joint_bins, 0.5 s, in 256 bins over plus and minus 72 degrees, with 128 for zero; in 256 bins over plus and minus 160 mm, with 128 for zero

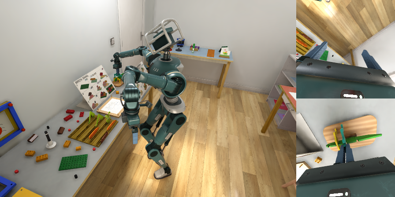R joints 95 92 -110 71 -84 76 17, 322 -664 114, 0 1 -100, -62 -78 -1, 5. L joints 113 1 85 79 68 98 97, 390 546 363, 0 0 -100, 0 100 0, 110. Torso joints 395. Base. Camera 491 1118 932, -24 -80 -55, -96 27 3

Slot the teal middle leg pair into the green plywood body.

127 127 127 128 129 126 128 0 128 128 128 128 128 128 128 255 128 128 128 128
